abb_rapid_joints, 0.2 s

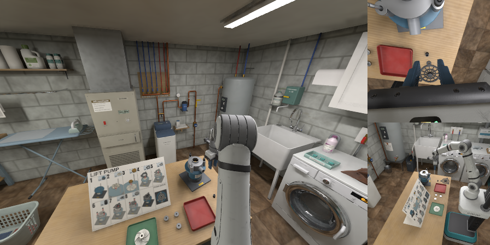R joints 28 26 99 0 55 -42, 534 -248 222, 1 0 -100, 24 -97 0, 34. Torso joints 592. Base. Camera 11 121 780, 87 -29 -39, -32 -95 0
MoveAbsJ [27.6,26.0,98.8,0.3,54.9,-41.8], vmax, fine, tool0;
g_MoveTo 33.6;
Set_torso [591.8];
Set_base [0.0,0.0,0.0];

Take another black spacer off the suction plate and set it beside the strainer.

MoveAbsJ [25.2,31.4,87.3,0.3,61.2,-39.3], vmax, fine, tool0;
Set_base [0.0,0.1,0.0];
